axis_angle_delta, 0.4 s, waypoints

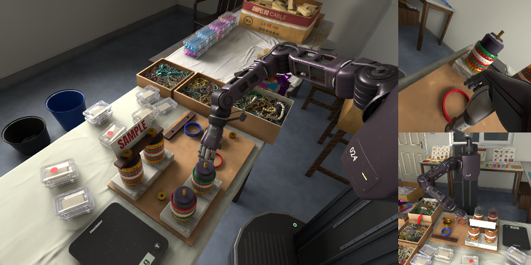R 427 -172 42, -12 7 -99, 37 93 2, 78, tips 13 -6 104, 18 85 106, 4 85 105, -11 85 102, -23 84 87. Base. Camera 497 326 693, -1 -68 -73, -99 -7 8

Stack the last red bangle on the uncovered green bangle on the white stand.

position: -0.1 0.1 -1.6; rotation: -0.25 -0.73 0.64 0.1; gripper: 7.8; thumb: 0.1 0.0 0.0; ring: 0.0 0.0 0.0
base: 0.0 0.0 0.0
